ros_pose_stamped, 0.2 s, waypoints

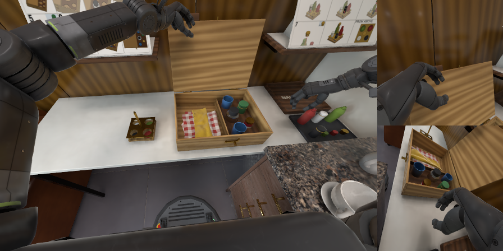R 449 -545 183, 0 1 -100, 50 87 1, 28, tips 15 25 124, 24 68 125, 7 69 125, -10 40 66, -21 39 59. L 691 -75 415, 27 -70 -66, -90 7 -44, 34, tips 15 -22 124, 24 -71 125, 6 -71 125, -10 -40 66, -22 -39 60. Base. Camera 85 -10 585, 60 -6 -80, -9 -100 0
right_pose: {position: {x: 0.4486, y: -0.5448, z: 0.1831}, orientation: {x: 0.259, y: 0.966, z: 0.003, w: 0.000}}
right_gripper: {position: 0.0282}
right_thumb: {thumb_x: 0.0153, thumb_y: 0.0253, thumb_z: 0.1242}
right_index: {index_x: 0.0238, index_y: 0.0684, index_z: 0.1253}
right_middle: {middle_x: 0.0065, middle_y: 0.0686, middle_z: 0.1250}
right_ring: {ring_x: -0.0096, ring_y: 0.0403, ring_z: 0.0657}
right_little: {little_x: -0.0213, little_y: 0.0388, little_z: 0.0592}
left_pose: {position: {x: 0.6912, y: -0.0750, z: 0.4154}, orientation: {x: 0.555, y: -0.723, z: 0.394, w: 0.118}}
left_gripper: {position: 0.0338}
left_thumb: {thumb_x: 0.0147, thumb_y: -0.0224, thumb_z: 0.1242}
left_index: {index_x: 0.0240, index_y: -0.0713, index_z: 0.1255}
left_middle: {middle_x: 0.0062, middle_y: -0.0712, middle_z: 0.1251}
left_ring: {ring_x: -0.0098, ring_y: -0.0399, ring_z: 0.0661}
left_little: {little_x: -0.0216, little_y: -0.0393, little_z: 0.0598}
base: {forward: 0.0000, left: 0.0000, turn_left: 0.000}

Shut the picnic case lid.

right_pose: {position: {x: 0.4487, y: -0.5449, z: 0.1826}, orientation: {x: 0.260, y: 0.966, z: 0.002, w: 0.000}}
right_gripper: {position: 0.0283}
right_thumb: {thumb_x: 0.0153, thumb_y: 0.0249, thumb_z: 0.1243}
right_index: {index_x: 0.0238, index_y: 0.0683, index_z: 0.1252}
right_ring: {ring_x: -0.0096, ring_y: 0.0410, ring_z: 0.0662}
right_little: {little_x: -0.0209, little_y: 0.0388, little_z: 0.0585}
left_pose: {position: {x: 0.7241, y: -0.0665, z: 0.4433}, orientation: {x: 0.601, y: -0.660, z: 0.438, w: 0.105}}
left_gripper: {position: 0.0340}
left_thumb: {thumb_x: 0.0148, thumb_y: -0.0228, thumb_z: 0.1243}
left_ring: {ring_x: -0.0099, ring_y: -0.0400, ring_z: 0.0657}
left_little: {little_x: -0.0213, little_y: -0.0394, little_z: 0.0595}
base: {forward: 0.0000, left: -0.0001, turn_left: 0.000}
